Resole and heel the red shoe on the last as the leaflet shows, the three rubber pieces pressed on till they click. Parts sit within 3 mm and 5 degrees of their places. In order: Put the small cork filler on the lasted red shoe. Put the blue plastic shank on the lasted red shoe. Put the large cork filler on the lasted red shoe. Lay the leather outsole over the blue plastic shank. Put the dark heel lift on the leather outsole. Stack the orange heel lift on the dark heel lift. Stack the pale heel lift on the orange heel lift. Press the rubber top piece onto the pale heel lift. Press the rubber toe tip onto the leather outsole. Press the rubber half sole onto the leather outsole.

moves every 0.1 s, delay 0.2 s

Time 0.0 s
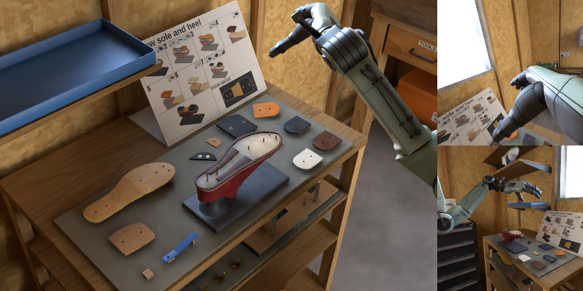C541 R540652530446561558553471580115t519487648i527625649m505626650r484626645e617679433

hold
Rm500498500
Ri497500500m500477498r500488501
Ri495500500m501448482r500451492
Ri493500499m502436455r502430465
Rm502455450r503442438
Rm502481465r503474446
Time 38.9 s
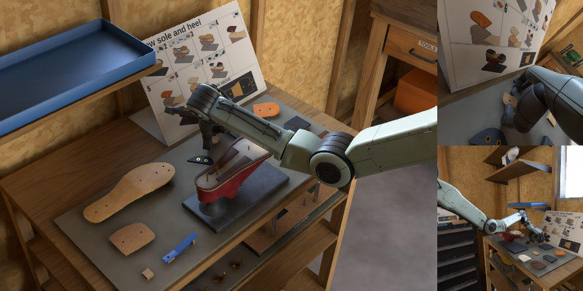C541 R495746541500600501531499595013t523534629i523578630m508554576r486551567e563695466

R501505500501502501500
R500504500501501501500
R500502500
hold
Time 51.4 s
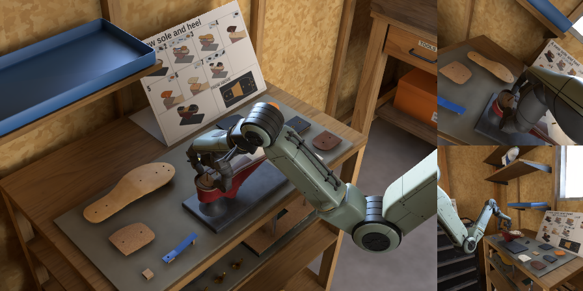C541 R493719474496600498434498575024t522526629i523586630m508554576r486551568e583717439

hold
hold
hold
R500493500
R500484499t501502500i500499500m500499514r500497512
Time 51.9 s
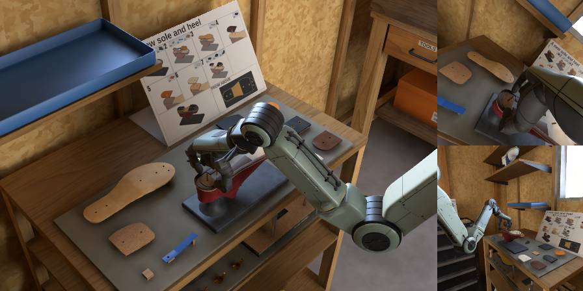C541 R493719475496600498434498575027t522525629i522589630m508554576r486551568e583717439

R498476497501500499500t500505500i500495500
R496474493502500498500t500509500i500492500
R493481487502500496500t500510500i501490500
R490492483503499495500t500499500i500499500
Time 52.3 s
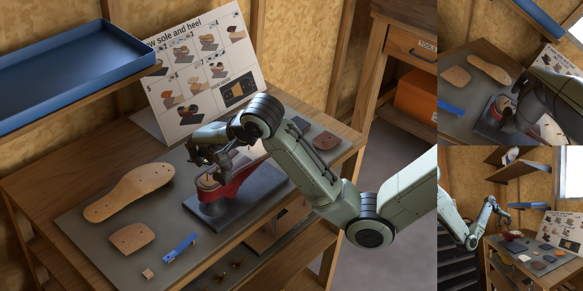C541 R493711474496600499434498575022t522528629i522586630m508552588r487548578e580715439

R487507477504499495500t500499499i500499499m500500498r500500498
R485520472505500494500t500496500i500498500m500499500r500500501
R483529470505499494500t500502500i500496500m500500501r500500501
R482535469505499495500t500504501i500496501m500500501r500500501
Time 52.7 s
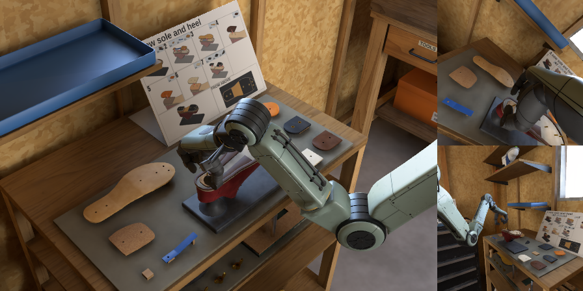C541 R488712464505600505433499575016t522531628i523580630m508552589r486548579e572711433

R483537470505500495500t500504500
R485536472504499495500t500504500i500498500
R488531477503499496500t500499499
R490526482503500497500t501501499i501496499m500500498r500500498
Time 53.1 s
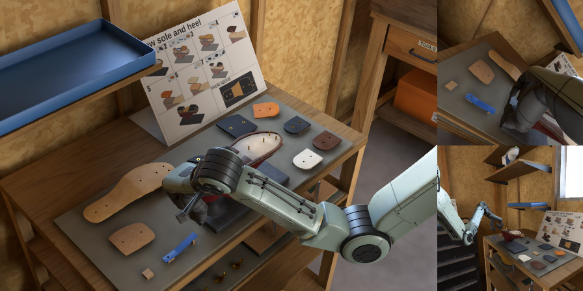C541 R481726452513598512433500574011t522535629i523577631m508552590r486548580e572711427

R494519489t500501500i500499500m499500500r501500500
R497514495t500501500i500499500m500500501r500500501
R500508498t500501500i500502500m500500501r500500501
R500502500500499500500t500501500
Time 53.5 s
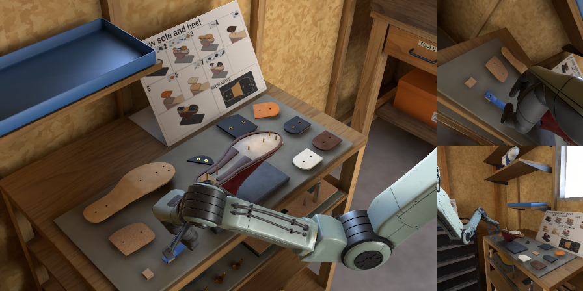C541 R477736446518597516433500574008t522536628i524574630m508552589r487548579e571710423

Ri500501500
hold
hold
R501505500
R501511500
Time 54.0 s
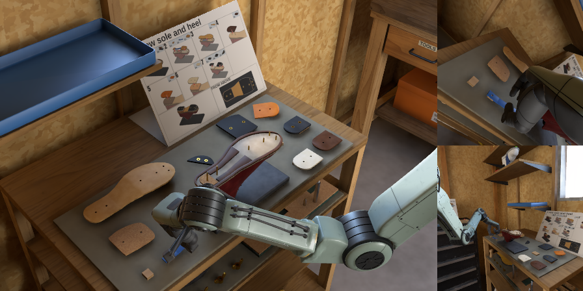C541 R477738445517597516432500573008t522537628i524576630m508552590r487548580e571711423

R500514500499500501500
R500513500
R500512501
R500509500
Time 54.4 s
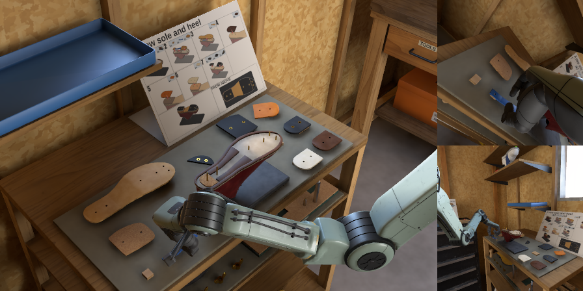C541 R477741445517597515432500573008t522537628i524576630m508552590r487548580e573712423

R500505500
hold
hold
Rt500501500i500498500
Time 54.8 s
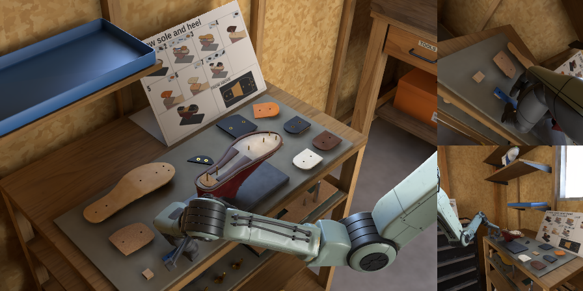C541 R477746445517597515432500573008t522537628i524576630m508552590r487548580e574713423

Rt500504500i500495500
hold
Ri501495500
Rt500502500i501495500
Rt500502500i501495500
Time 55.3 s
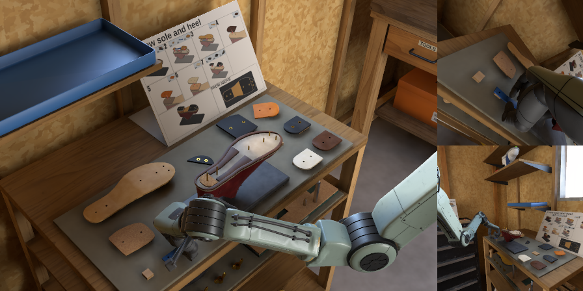C541 R477746445516597515432500573003t522540628i524572631m508552589r487548580e574713423

Rt500500499i500499499
Rt500503497i500497497m500500497r500500497
Rm500500496r500500496
Rt501505498i501495498m500500496
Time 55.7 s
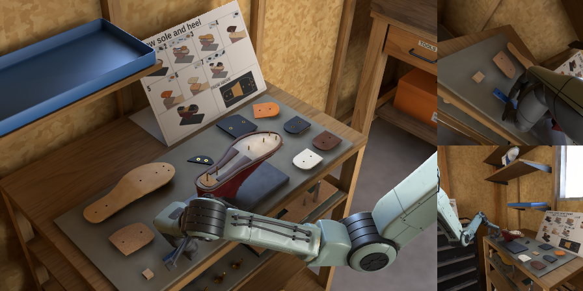C541 R477745445516597515432500573002t522540629i525569631m508552589r487548580e574713423

Rm500500496r500500496
Rm500500496
Rm500500496r500500497
R500499500m500500496r500501497
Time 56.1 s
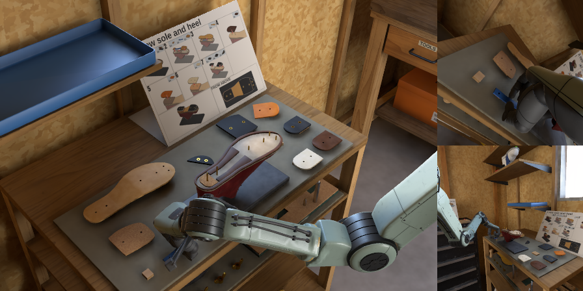C541 R477746445516597515432500573002t522539628i525569631m508552585r487548575e574713423

R500493500
R501485501m500500496r500501497
R503476504
R505469508m500501497r500501497
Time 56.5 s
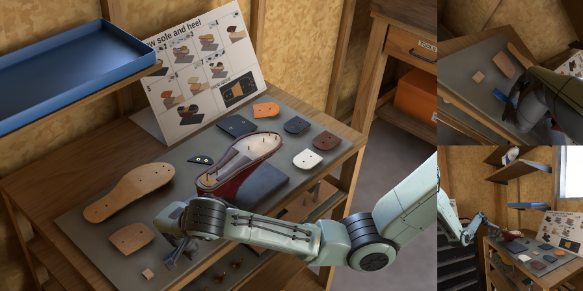C541 R477744445516597515432500573002t522539629i525569631m508552580r487549571e574712423

R508463512
R511459516
R512457518m500501500r500501499
R513457520
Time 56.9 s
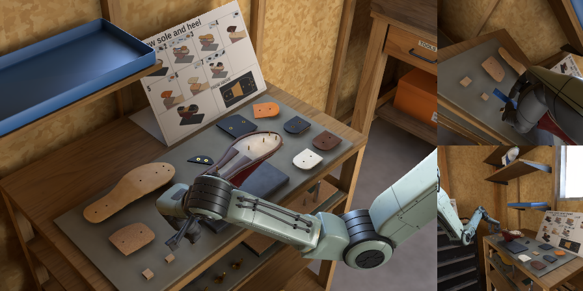C541 R480731449516598515432500573002t522539629i525569631m508553576r487550568e572711424

R516461524
R518465528
R522474533
R525484537
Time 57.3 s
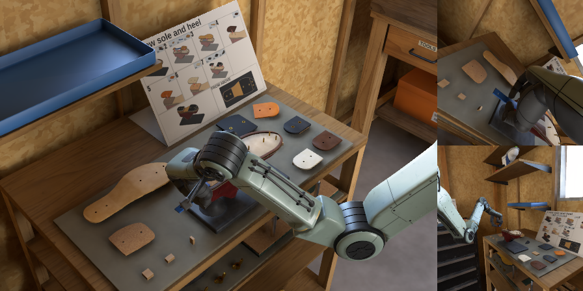C541 R486713458516598515432500573003t522539629i525569631m508554576r487551567e568709428

R527495539
R526503538
R522507533
R517508526
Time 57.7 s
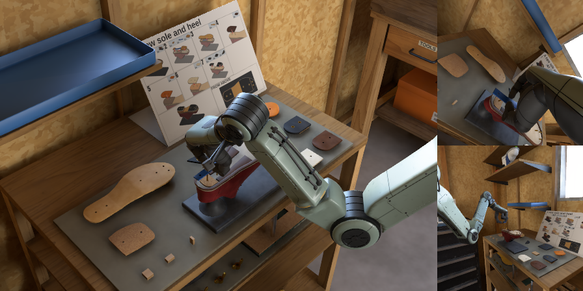C541 R497705473516598515432500573003t522539629i525569631m508554576r487551567e570710436

R511509517501500500500
R506509509
R503505503
hold
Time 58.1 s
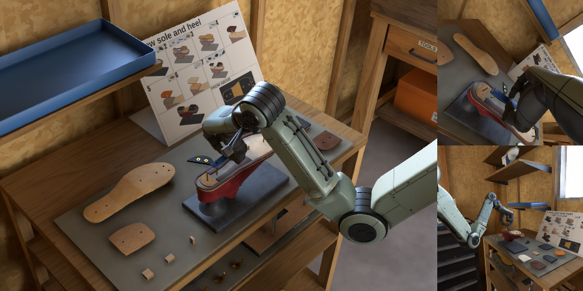C541 R505708485516598515432500573003t522539629i525569631m508554576r487551567e577713441

hold
hold
hold
R499501501500501500500
R499501502500502501500
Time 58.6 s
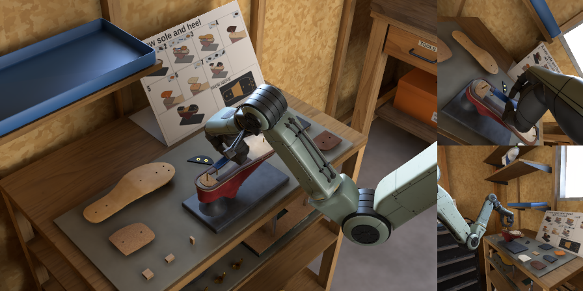C541 R505710486516597515432500573003t522539629i525569631m508554576r487551567e578714441

R499502502500503502500
R499502501500503502500
R499503500
R500505500
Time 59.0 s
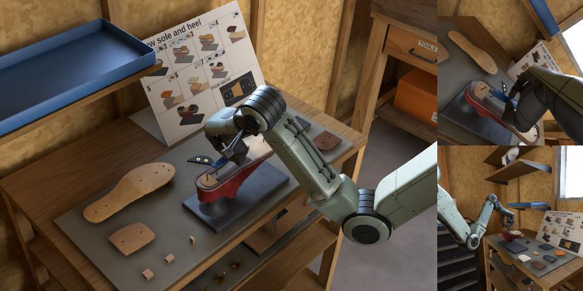C541 R505711486515598515434499575003t522539629i525569631m508554576r487551567e578714441

R500508500
R500509500
R500509500
R500509500
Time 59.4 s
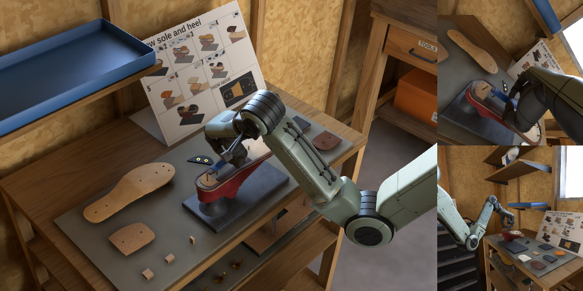C541 R505714486515598515435498576003t522539629i525569631m508554576r487551567e580715440

R500509500
R500507500
R500504500
hold
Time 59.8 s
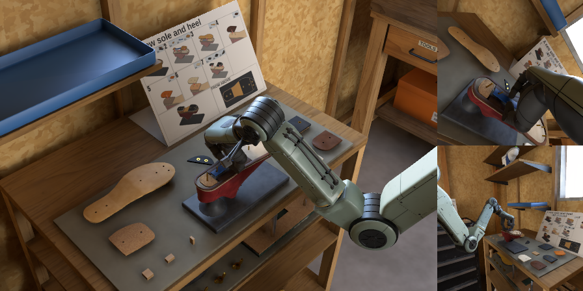C541 R505717486515598515435498576003t522539629i525569631m508554576r487551567e582716440

hold
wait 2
Rt501503499i500498499
Rt499500500i500499500
Rt500499500i500501500
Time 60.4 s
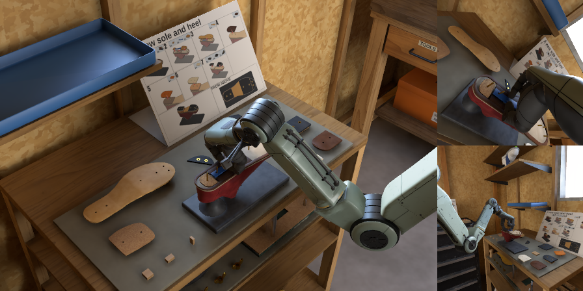C541 R505718486514598515435498576003t522539629i525569631m508554576r487551567e583717440

hold
Rt500498500i500502500
Rt500497500i499505500m500499506r500498505
Rt500499500m500498509r500497508
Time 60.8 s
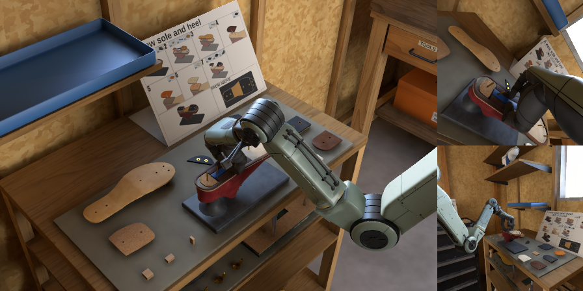C541 R505718486514598515435498576004t522539629i525570631m508554576r487551567e583717440

Rm500498509r500497508
R500497500t500501500m500500507r500499507
R501493500m500500504
R500488500m500500503r500501503
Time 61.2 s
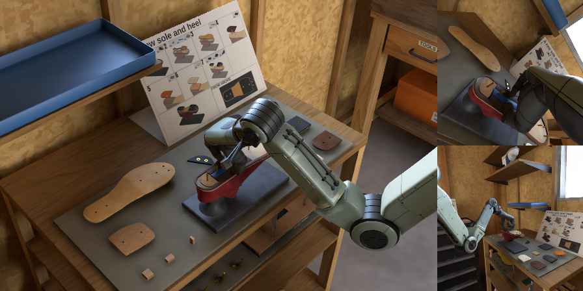C541 R505718486514598515435498576007t522537629i524575631m508552585r487548575e583717440

R500483500m500500502
R500483500r500500501
R500488500
R500492500
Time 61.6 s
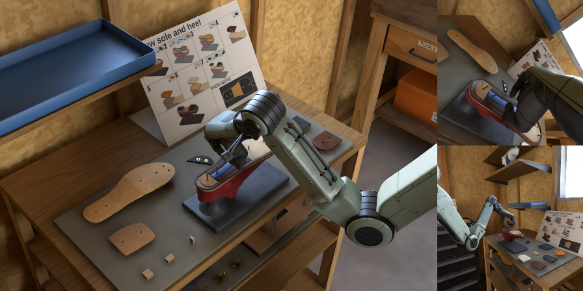C541 R505712486514598515435498576006t522538629i524575631m508552589r487549579e580715440

hold
hold
hold
Rt500499501i499502502
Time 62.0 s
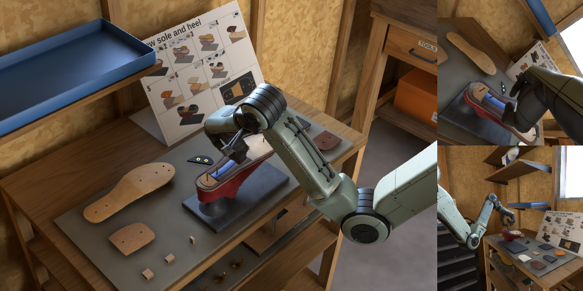C541 R505709486514598515435498576007t522538629i524575631m508552589r487548580e578714441

Rt500491510i497512512
Rt500475519i496530519
Rt501463518i496541514
Rt499464509i500534504
Rt498476500
Rt497487497i501506498
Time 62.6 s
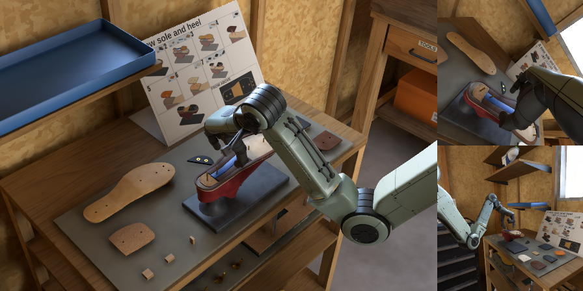C541 R505709486514598515435498576047t522513648i519607651m508552590r487548580e578714441

Rt498494498
hold
hold
hold
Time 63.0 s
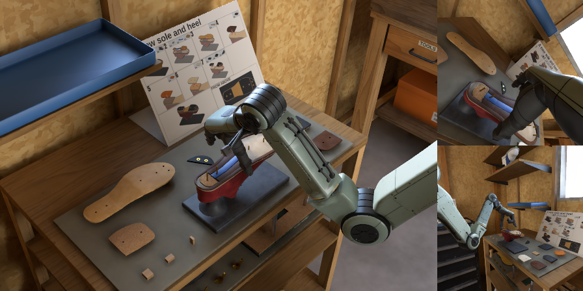C541 R505709486514598515435498576080t520488647i520622650m508552590r487548580e578714441

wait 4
R494498497499500502500t500508502i499499500
R488496493498500503500t500511502i499496500
R480495488496500505500t500513501i500493500
R473494485494501507500t500512500i500494499
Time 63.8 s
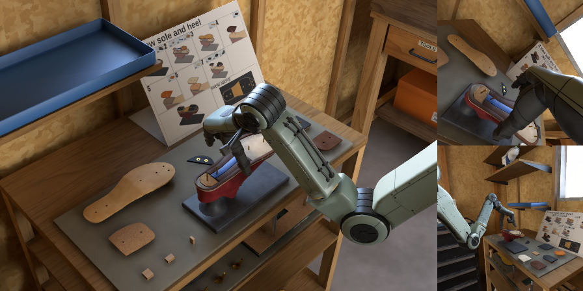C541 R503709485513598514435498576075t519491648i519618651m508552590r487548580e577713441

R466496481492501508500t500510499
R462500478491501510500t500510500i500495499
R461506477491501511500t500510500i500493500
R462511477491501511500t500505500i500491500
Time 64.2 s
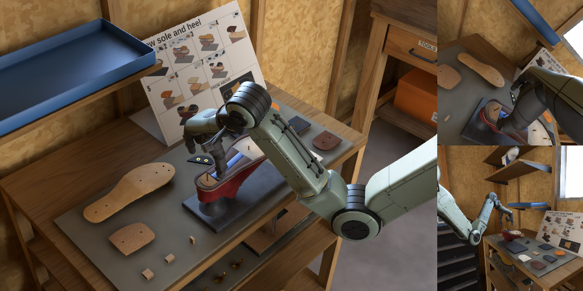C541 R489707478502600504436499577055t520506648i519609650m508552590r487548580e572710441

R463517478491500511500t500503500i500490500
R464521479491500511500t500503500i500496500
R466525480491501511500t500503500i500496500
R467527480491501511500t500504500i500497500m500500499r500500499
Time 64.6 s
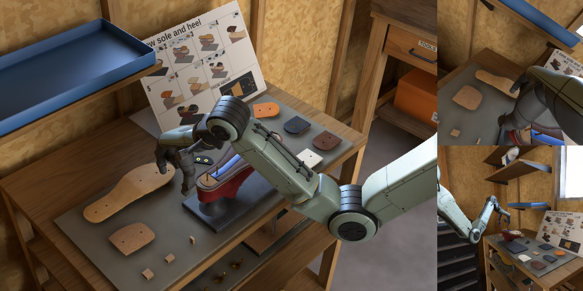C541 R471713467487599490437499578042t520513649i519598650m508552590r487548580e569708439

R467527481492501511500t499500500i500499500m500501500r500500501
R469526482492501510500t500502500i500498500m500501500r499500500
R474524485493500509500t500499500i500501500m500500501r500500501
R480520488495500507500t501500500
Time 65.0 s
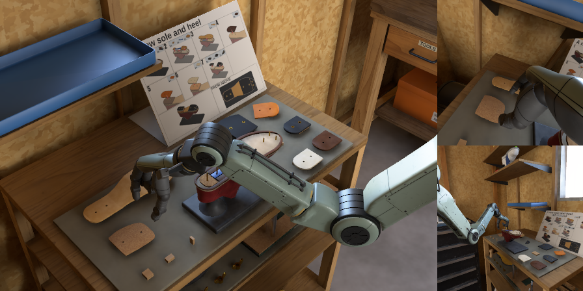C541 R456724458473594478438500578039t519516649i519596650m508553589r487548580e570709437

R488516493497501505500i500501500
R494512496
R498507499500500502500
R500503500t499500500
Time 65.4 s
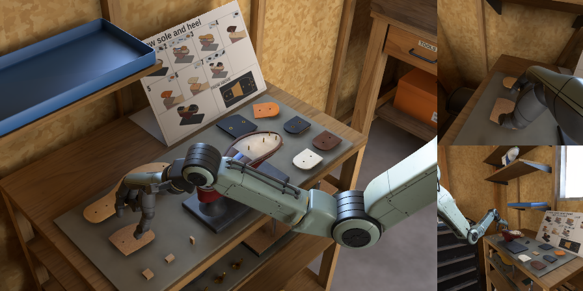C541 R448732453465590472438501579039t520516649i519596650m508553590r487548580e570710436

hold
hold
hold
R501506500
R501512500
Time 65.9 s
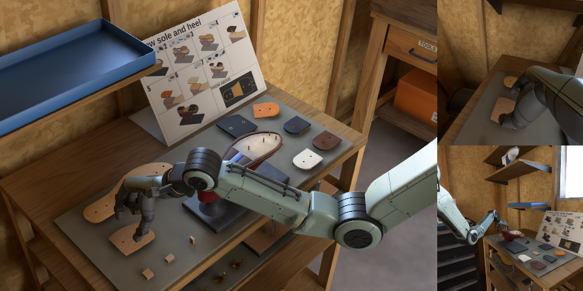C541 R447733453464589472438500579039t519516649i519596650m508553590r487548580e571710435

R501515501499500499500
R500515501
R500513500
R500510499
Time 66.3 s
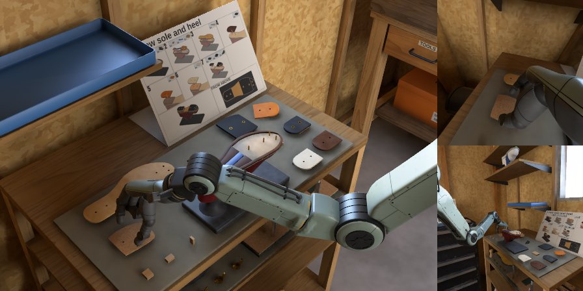C541 R448738453465589472438500579039t519516649i519596650m508553590r487548580e572711435

R500505500
hold
Rt500502500i500498500
Rt500505500i500495500
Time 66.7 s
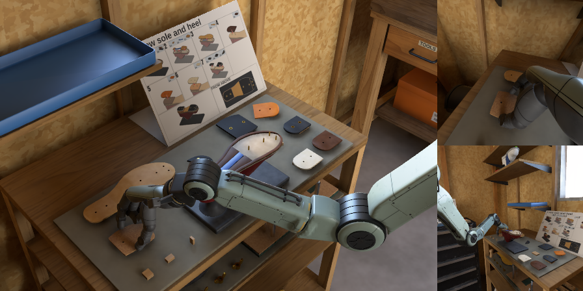C541 R447741453465589472438501579039t519516649i520596650m508553590r487548580e573711435

Rt500509500i500492500
Rt500511500i500489500
Rt499503499i500495499m500500499r500500499
Rt500507499i501493499m500500496r500500496
Rt500511498i501489498
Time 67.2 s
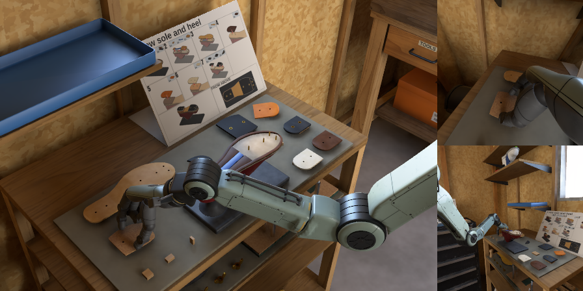C541 R447741453464589472438500579032t520520649i520591650m508553590r487548580e573711435

Rm500500496r500500496
R500502499m500500496r500500497
R500501499m500500496r500500497
Rm500500496r500500497
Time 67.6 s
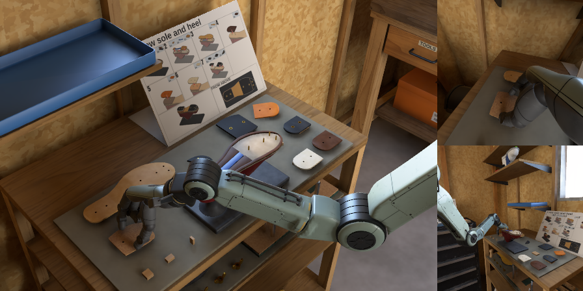C541 R447741453464589472438500579032t520520649i520591650m508553585r487548575e573711435

Rm500500496r500501497
Rm500500496r500501497
R500500500
R501494500m500501497r500501497
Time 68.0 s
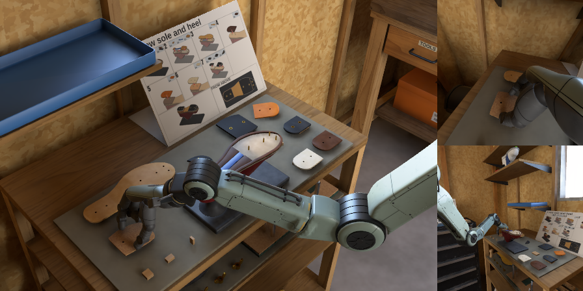C541 R447741453464589472438500579032t520520649i520591650m508553580r487549572e572711435

R502486501
R506476504
R513469508r500502499
R519465513
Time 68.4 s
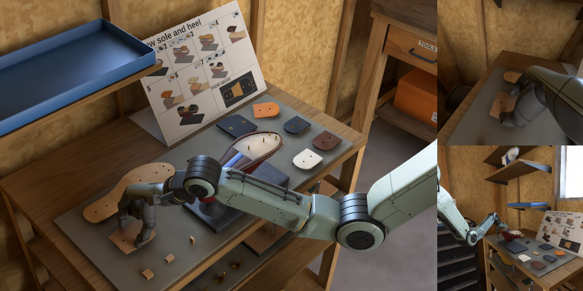C541 R448738453465589472438501579033t520520649i520591650m508554577r487550569e572711435

R523462516500499500500
R526460517
R527460518500500500500
R527462519
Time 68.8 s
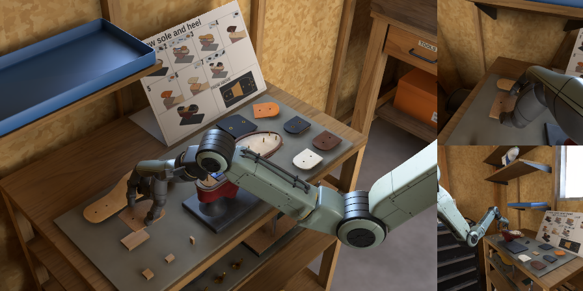C541 R456723458464589472438500579033t520520649i520591650m508554576r487552568e574712438

R529465520
R533470522499499500500
R537475524
R540483527
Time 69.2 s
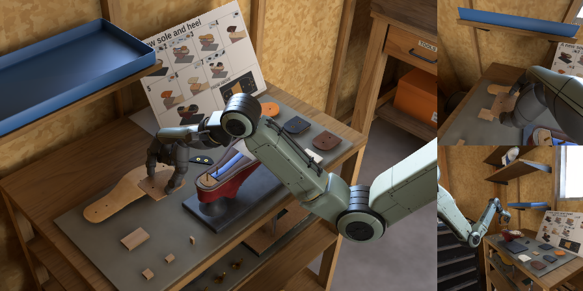C541 R468706466463589472438499579033t520520649i520591650m508554576r487552568e575712442

R541490528
R541497528
R542503528
R543506528499500500500
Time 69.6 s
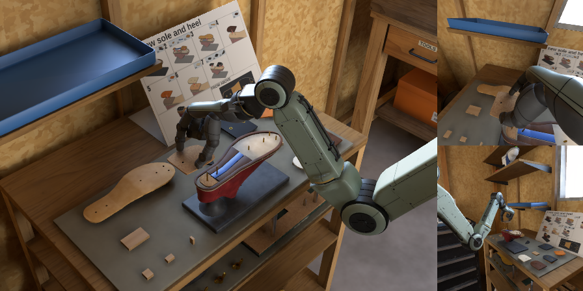C541 R485698477463588471438500578033t520520649i520591650m508554576r487552568e581714449

R543507528
R542507528
R540507527
R534508523
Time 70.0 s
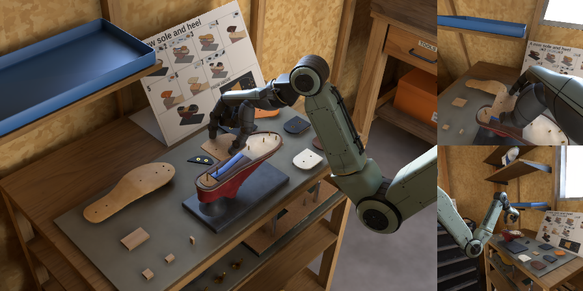C541 R504700489462588470438500578033t520520649i520591650m508554576r487552568e592718453

R527509518
R518510512
R510509507500500500500
R504506503
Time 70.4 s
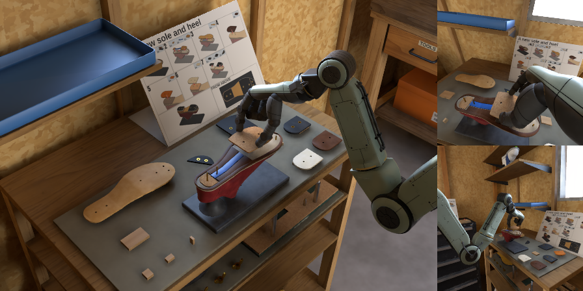C541 R519703499463588470438500578033t520520649i520591650m508554576r487552568e601720455

hold
hold
hold
hold
R499502500500501500500
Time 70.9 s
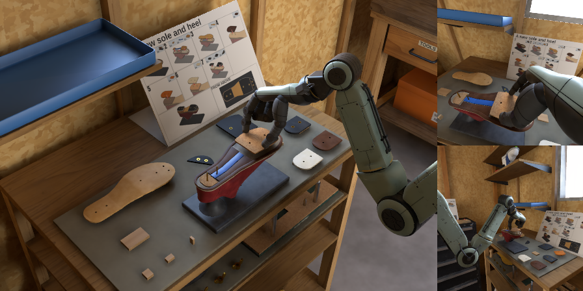C541 R522706501462588470438500578033t520520649i520591650m508554576r487552568e604721454

R499505501
R499506500
R500506500
R500507500
R500507500
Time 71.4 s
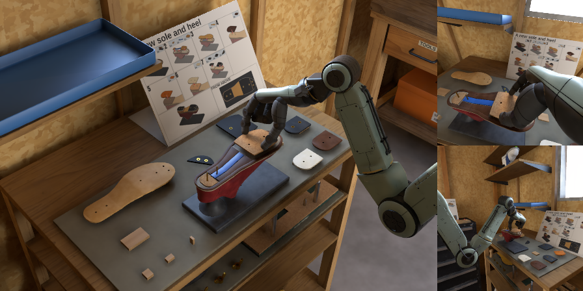C541 R522708501462588470438500579033t520520649i520591650m508554576r487552568e605722453

R500504500
hold
hold
hold
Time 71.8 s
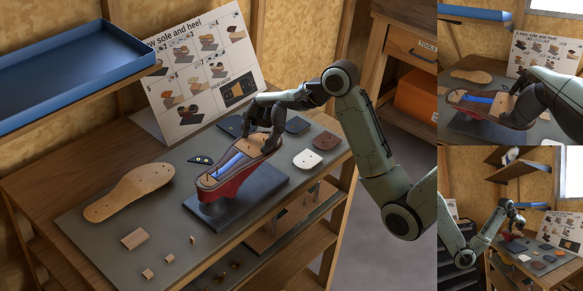C541 R522710501462588471438500579033t520520649i520591650m508554576r487552568e606722451

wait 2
R500499500i501490499
Rt500507499i501493499m500500503r500499502
Rt500501500i500499500m500498508r500497507
Rt500496500i500504500m500500509r500499508
Ri500505500m500500507r500499507
Rt500496500m500500506r500499506
hold
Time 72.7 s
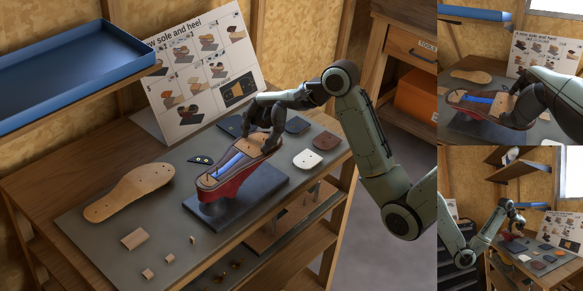C541 R522710501462588471438500579033t520520649i520592650m508552583r487550574e606722451

Rt500497500
R500499499t500496500
R500497499t499496500
R500496500t500499500
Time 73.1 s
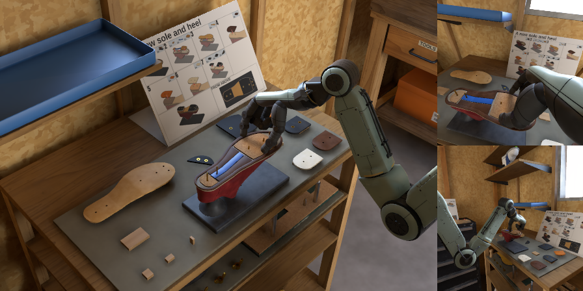C541 R522710502462588471438500579037t520518648i520596650m508552589r487549580e606722451

R500497501t500501500
hold
hold
hold
